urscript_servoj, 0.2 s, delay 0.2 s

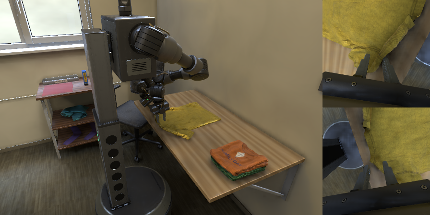R joints 63 -12 -130 119 -77 -47 -42, 215 -38 65, 13 7 -99, 99 -2 13, 32. L joints 36 27 -108 124 -62 -94 -100, 251 152 48, 50 -8 -86, -87 -4 -50, 32. Torso joints 841. Base. Camera -239 -1057 723, 36 81 -45, 91 -41 -1
servoj([1.0997, -0.2047, -2.2688, 2.0804, -1.3476, -0.8271, -0.7359]) # right
rq_move(182) # right
servoj([0.6366, 0.4782, -1.8936, 2.1639, -1.0810, -1.6386, -1.7369]) # left
rq_move(182) # left
set_torso([0.841])
set_base([0.000, 0.000, 0.0000])

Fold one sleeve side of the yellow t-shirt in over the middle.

servoj([1.1986, -0.1668, -2.2403, 2.1730, -1.2764, -0.7316, -0.6754]) # right
servoj([0.5867, 0.5169, -1.8256, 2.2142, -1.0189, -1.6780, -1.8688]) # left
set_base([0.000, 0.000, -0.0001])
